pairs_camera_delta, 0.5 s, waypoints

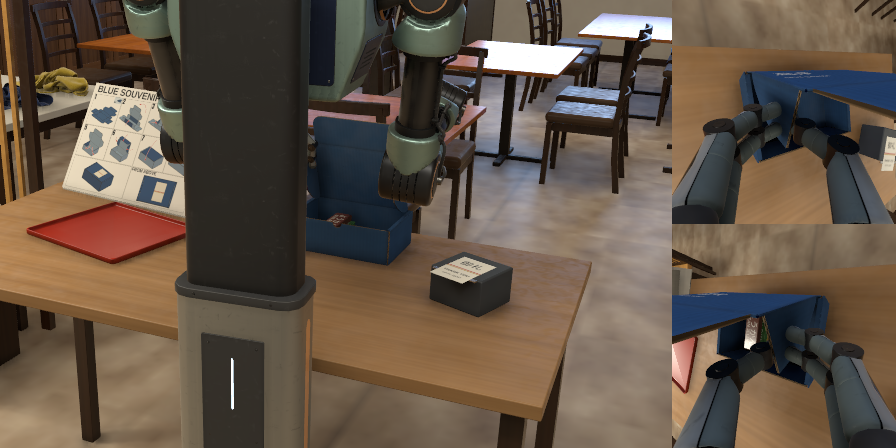R 139 -102 1922, -33 62 71, 88 48 -2, 0, tips 0 -9 146, 12 10 146, -12 8 147. L -63 -138 1999, 51 76 40, 77 -20 -61, 0, tips 0 7 146, 12 -10 146, -12 -9 146. Base. Camera 715, 3 -94 -33

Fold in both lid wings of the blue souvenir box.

R: position x=-13 y=+52 z=-13 rotation rx=+17.8 ry=+1.1 rz=-9.5 grip=+1 thumb thumb_x=+0 thumb_y=+15 thumb_z=-7 index index_x=+0 index_y=-10 index_z=-3 middle middle_x=+0 middle_y=-12 middle_z=-5 | L: position x=-14 y=+52 z=-13 rotation rx=+18.5 ry=+5.5 rz=-4.4 thumb thumb_x=+0 thumb_y=-15 thumb_z=-8 index index_x=+0 index_y=+11 index_z=-3 middle middle_x=+0 middle_y=+9 middle_z=-4 | base forward=+0 left=+0 turn_left=+0.0
